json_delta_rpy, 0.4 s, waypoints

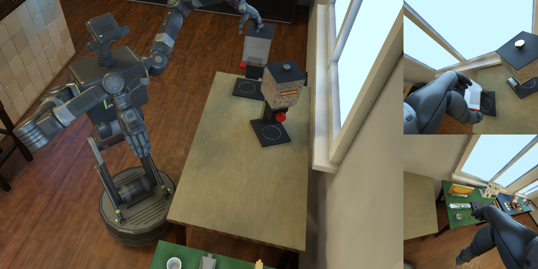R 426 -69 1298, 0 0 -100, 100 0 0, 96, tips 15 -12 123, 21 106 124, 4 106 125, -13 107 122, -28 104 102. L 128 673 1336, 0 0 -100, -31 -95 0, 70, tips 15 -4 125, 21 -89 125, 4 -89 125, -13 -90 122, -28 -91 108. Base. Camera 1162 -332 2193, -53 39 -75, 57 82 2

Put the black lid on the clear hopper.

{"right": {"position": {"x": -0.2, "y": 0.6, "z": 0.1}, "thumb": {"thumb_x": 0.0, "thumb_y": 0.1, "thumb_z": 0.0}}, "left": {"position": {"x": 2.2, "y": -5.0, "z": 0.6}, "rotation": {"roll": -0.3, "pitch": -0.1, "yaw": -0.1}, "thumb": {"thumb_x": 0.2, "thumb_y": -0.1, "thumb_z": 0.0}, "index": {"index_x": 0.0, "index_y": -0.2, "index_z": 0.0}, "middle": {"middle_x": 0.0, "middle_y": -0.2, "middle_z": 0.0}, "ring": {"ring_x": 0.0, "ring_y": -0.2, "ring_z": 0.0}, "little": {"little_x": 0.1, "little_y": -0.2, "little_z": 0.5}}, "base": {"forward": 0.3, "left": 0.0, "turn_left": 0.0}}
